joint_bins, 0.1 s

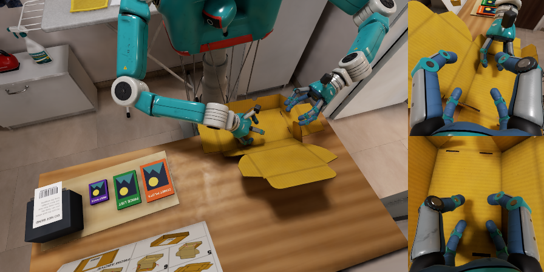R joints 46 31 -52 92 -100 57 -83, 452 -11 30, 3 71 -71, 70 -52 -49, 50, tips 0 -31 123, 32 0 123, 0 33 123, -32 0 123. L joints 51 55 -55 102 -70 36 -89, 485 97 139, 19 -85 -49, -60 -49 63, 75, tips 0 45 123, 45 0 123, 0 -44 124, -45 0 123. Torso joints 481. Base. Camera 781 -302 708, -47 14 -87, 30 95 -1

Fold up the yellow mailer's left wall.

128 128 128 127 129 128 127 131 128 128 128 128 128 128 128 128 128 128 128 128 111 148 128 149 126 98 152 160 128 128 128 128 128 128 128 128 128 128 128 128 129 128 128 128
